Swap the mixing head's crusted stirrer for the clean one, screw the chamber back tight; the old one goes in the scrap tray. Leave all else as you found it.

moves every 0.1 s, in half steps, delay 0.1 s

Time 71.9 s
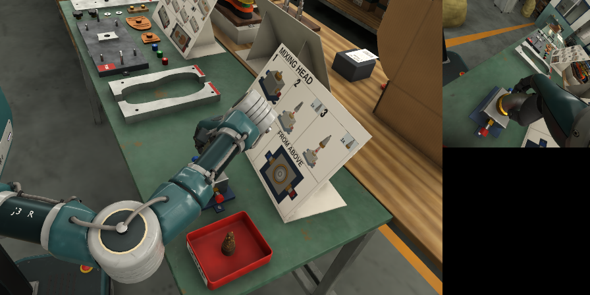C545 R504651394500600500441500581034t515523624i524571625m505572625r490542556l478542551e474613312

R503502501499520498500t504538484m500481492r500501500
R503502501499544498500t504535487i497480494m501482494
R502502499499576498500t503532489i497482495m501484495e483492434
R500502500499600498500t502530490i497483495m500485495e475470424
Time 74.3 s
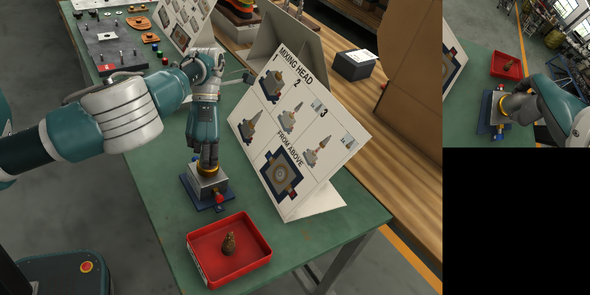C545 R503651394501600499498499400034t513522624i523571625m505572625r490543556l478542551e468583349

R497500503501506502500t500499500i500501500m500501500
Rt501498500i500501500m500501500
Rt501498500i500502500m500502500
R496500501t501497500i499503500m500502500
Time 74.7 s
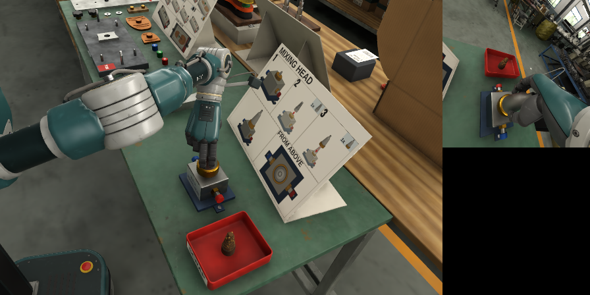C545 R504651394501600499489499401038t513520624i524573625m505574626r490543556l478542551e468583350

Rt501494500i499506500m501505500r500500503l500499501
Rt501496500i500505500m501505499r500500504l500498505
Rt501498500i500502500m501502500r500499504l500499504
Rm500499500r500498506l501499506
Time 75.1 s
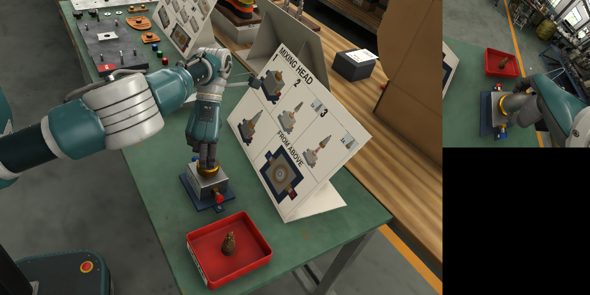C545 R503651394500600499489499401048t514515624i523578625m506579625r490543559l478540552e468583350

R496500501t501501500i500499500r500497504
Rr500498503l501499504
Rr500500502
Rr500500502
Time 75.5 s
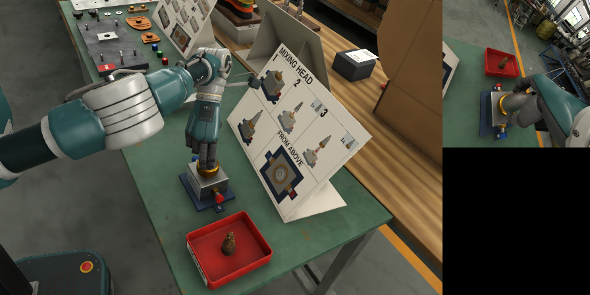C545 R503652394500600499489499401047t515516624i523578625m506578625r490540564l479539559e468583350

hold
R496498501500494500500
R496498501500474500500
R496498501502448499500
R496500501502414499500e494466462
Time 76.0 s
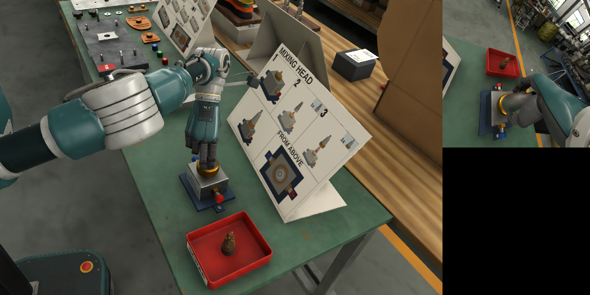C545 R503651394500600499496499400047t515516624i523578625m506578625r490540566l479539560e468582349

R496498501502390499500
R496498501499376498500
R496498501499374498500e494472412
R498500501499374498500
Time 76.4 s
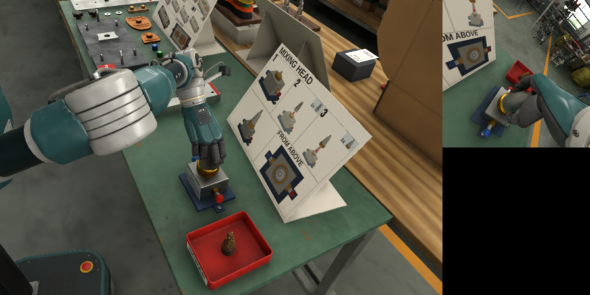C545 R503651395500600500562500421047t515516624i523578625m506578625r490540566l479539560e467576338

R498498501500374500500e492494390
R498500501500372500500
R498498501500376500500e489522384
R498500501502388499500e488526402
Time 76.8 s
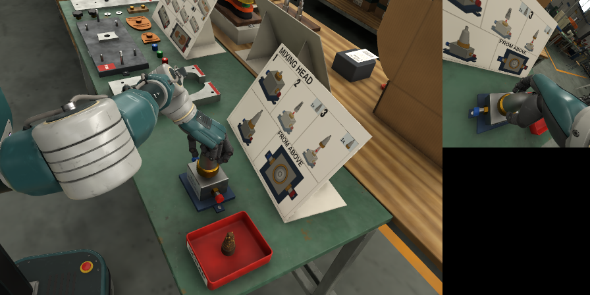C545 R502651395500600499600500499047t515516624i523578625m506578625r490540566l479539560e465574317

R500498500502402499500e486520426
R500500500502410499500
R502498499500418500500
R504500500501424502500
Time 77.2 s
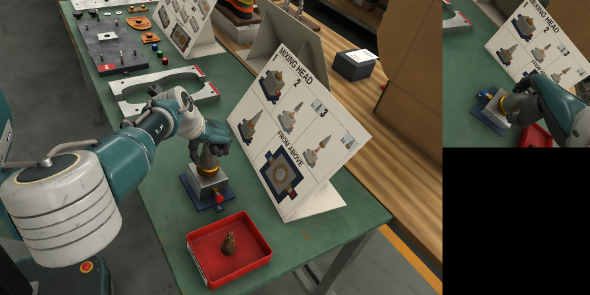C545 R502651394501600499575500566047t515516624i523578625m506578625r490540566l479539560e463578301

R503500501501426502500e516584470
R502500499501420502500e524614478
R501500497500414500500e526626496
R501500497500410500500e530624527
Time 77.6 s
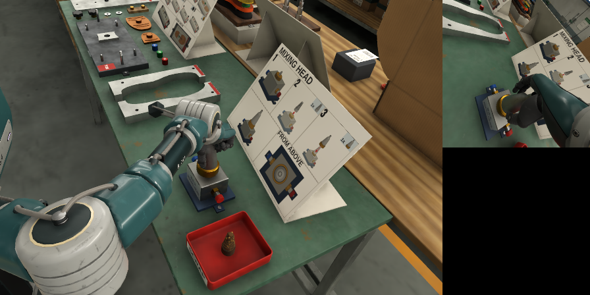C545 R503651394500600499531501595047t515516624i523578625m506578625r490540566l479539560e466594296

R500502500500398500500
R500500500500388500500t500502500i500498500m500497500
R497496503502400499500t500507500i500492500m500492500
R497496503500424500500t500502500i500497500m500498500
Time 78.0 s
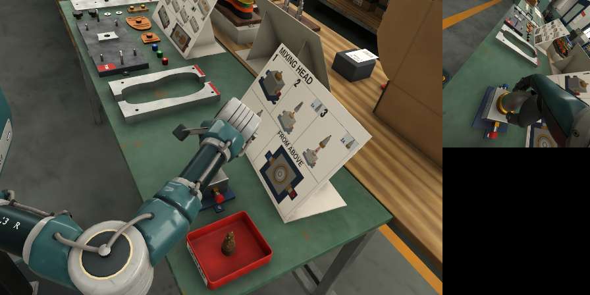C545 R504652394501600500464500593046t515516624i523578625m506577625r490540566l479539560e472612305

R498498501500458500500t501514498i500494499m500495498r500500498l500500499
R497500499t502527492i499488497m500489495r500500497l500500497
R497500499498518501500t504538485i498480495m500482493l501500497
R496500500497546499500i498480495r500500497
